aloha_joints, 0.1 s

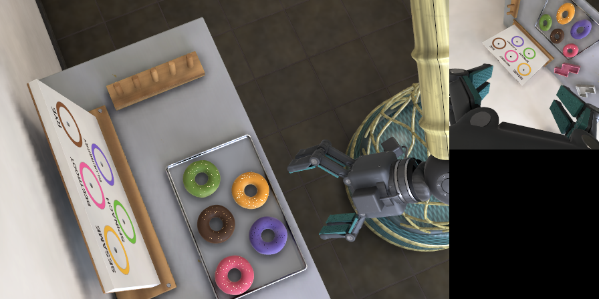R joints 138 7 63 116 82 79 80, 660 111 467, 73 -24 -64, -18 84 -51, 112. Torso joints 772. Camera 843 234 1428, -8 -24 -97, -95 32 0
[2.414, 0.122, 1.104, 2.032, 1.432, 1.380, 1.405, 1.00, 0.772]

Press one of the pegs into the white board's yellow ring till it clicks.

[2.394, 0.154, 1.078, 2.006, 1.442, 1.325, 1.191, 1.00, 0.772]
